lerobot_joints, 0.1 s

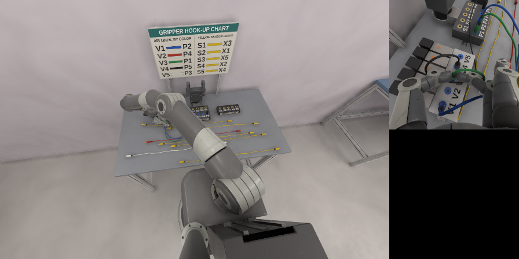R joints -25 82 31 49 143 -105 79, 680 263 922, 18 -66 -73, -95 -30 4, 6, tips 0 -17 157, 30 103 174, 0 13 160, -30 95 176. Torso joints 910. Base. Camera 7 147 1763, 51 -8 -86, -15 -99 0
{"j1.pos": -25.2, "j2.pos": 82.3, "j3.pos": 31.2, "j4.pos": 48.6, "j5.pos": 142.8, "j6.pos": -105.5, "j7.pos": 78.9, "grip.pos": 4, "thumb_x.pos": 0.0, "thumb_y.pos": -16.7, "thumb_z.pos": 157.3, "index_x.pos": 30.3, "index_y.pos": 102.6, "index_z.pos": 173.7, "middle_x.pos": 0.0, "middle_y.pos": 12.7, "middle_z.pos": 159.6, "ring_x.pos": -30.3, "ring_y.pos": 95.4, "ring_z.pos": 176.2, "t1.pos": 909.7, "forward.pos": 0.0, "left.pos": 0.0, "turn_left.pos": 0.0}

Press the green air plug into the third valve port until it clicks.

{"j1.pos": -25.5, "j2.pos": 83.3, "j3.pos": 31.1, "j4.pos": 47.5, "j5.pos": 142.6, "j6.pos": -105.2, "j7.pos": 78.5, "grip.pos": 0, "thumb_x.pos": 0.0, "thumb_y.pos": -0.9, "thumb_z.pos": 147.5, "index_x.pos": 30.3, "index_y.pos": 107.9, "index_z.pos": 170.0, "middle_x.pos": 0.0, "middle_y.pos": -13.5, "middle_z.pos": 142.0, "ring_x.pos": -30.3, "ring_y.pos": 94.8, "ring_z.pos": 176.4, "t1.pos": 909.6, "forward.pos": -0.2, "left.pos": 0.0, "turn_left.pos": 0.0}
